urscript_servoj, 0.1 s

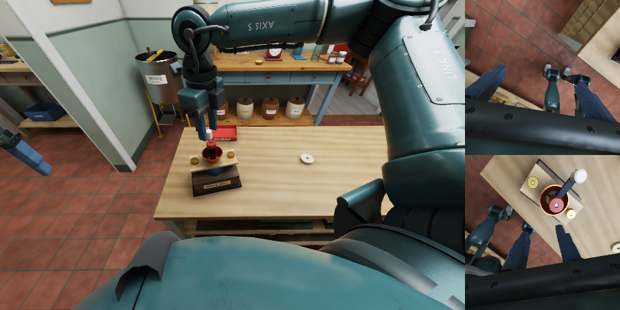R joints 119 30 -106 100 -66 85 24, 436 -101 283, 0 0 -100, 66 -75 0, 41. L joints 121 60 -104 106 -72 98 -135, 421 292 300, 0 0 -100, 0 -100 0, 110. Torso joints 403. Base. Head -23 46. Camera 104 -31 532, 64 -27 -72, -39 -92 0
servoj([2.0771, 0.5196, -1.8530, 1.7463, -1.1433, 1.4864, 0.4232]) # right
rq_move(160) # right
servoj([2.1055, 1.0542, -1.8198, 1.8553, -1.2605, 1.7097, -2.3508]) # left
rq_move(0) # left
set_torso([0.403])
set_base([0.000, 0.000, 0.0000])
set_head([-0.3979, 0.7987])

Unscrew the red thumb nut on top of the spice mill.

servoj([2.1234, 0.4965, -1.9343, 1.7247, -1.1026, 1.4323, 0.8630]) # right
set_head([-0.3968, 0.7985])
